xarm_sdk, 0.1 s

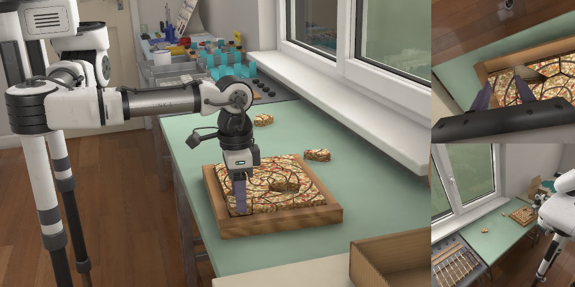R 525 -374 58, 0 0 -100, 11 99 0, 50. Base. Camera 320 -1262 542, 17 92 -37, 98 -21 -7
arm.set_servo_cartesian([525.1, -374.1, 57.6, -179.8, 0.1, 173.5])
arm.set_gripper_position(387)
base.move(0.0, 0.0, 0.0)

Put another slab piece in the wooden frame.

arm.set_servo_cartesian([525.1, -374.1, 49.6, -179.8, 0.1, 173.5])
arm.set_gripper_position(371)
